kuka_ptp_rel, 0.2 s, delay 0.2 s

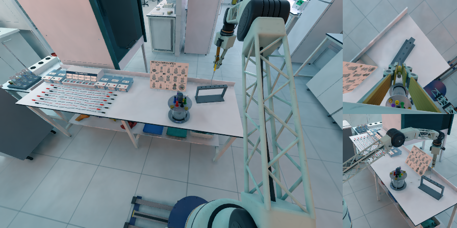R joints -1 63 43 0 73 50, 1096 19 384, 1 0 -100, -75 -66 -1, 14. Torso joints 321. Base. Camera 55 223 945, 62 11 -78, 18 -98 0

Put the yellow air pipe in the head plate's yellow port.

PTP_REL {A1 -1.96, A2 -3.96, A3 7.79, A4 -0.04, A5 -3.83, A6 -0.71}
GRIP(0.0)
